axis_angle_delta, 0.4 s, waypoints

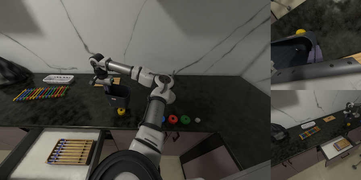R 748 59 1039, -2 -5 -100, 46 89 -5, 2. Base. Head -14 43. Camera 250 -19 1479, 71 -17 -68, -24 -97 0

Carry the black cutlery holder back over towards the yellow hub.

position: 0.0 0.0 0.0; rotation: -0.81 0.58 0.01 0.2; gripper: 0.0
base: 0.6 -1.5 0.9
